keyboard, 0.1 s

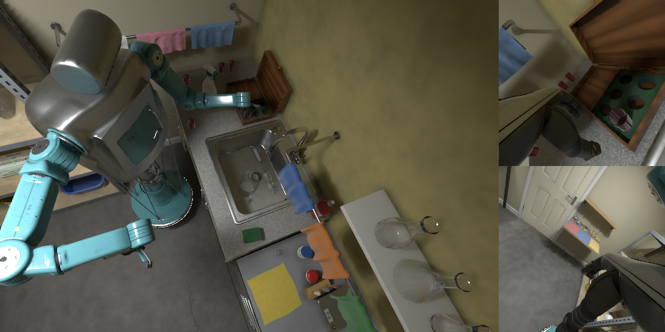R -296 946 66, 0 100 0, -98 0 -21, 96, tips 15 -12 123, 21 106 124, 4 106 125. L 119 1147 871, 1 100 -1, 10 -1 -99, 61, tips 15 -9 125, 21 -84 125, 4 -85 125. Base. Camera 1278, 14 91 40, 99 -15 0

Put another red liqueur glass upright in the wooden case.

L> a6 s1 q3
